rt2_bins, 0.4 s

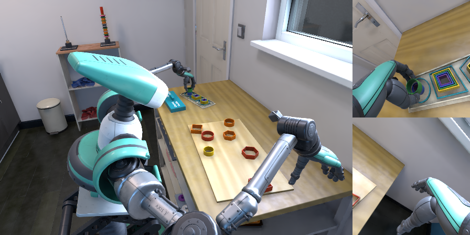R 591 -349 194, 0 0 -100, 100 -1 0, 96, tips 15 -12 123, 21 106 124, 4 106 125, -13 107 122, -28 104 102. L 559 703 52, 3 -4 -100, -87 -49 0, 36, tips 15 -20 124, 24 -71 126, 6 -71 125, -10 -40 64, -22 -39 58. Base. Camera 115 -746 696, 20 84 -50, 97 -25 -5

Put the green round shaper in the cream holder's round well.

0 128 128 128 128 128 128 0 128 128 128 128 128 128 128 128 128 128 128 128 128 128 128 128 128 118 128 128 128 171 128 128 128 128 128 128 128 128 128 128 128 128 128 128 128 128 128 128
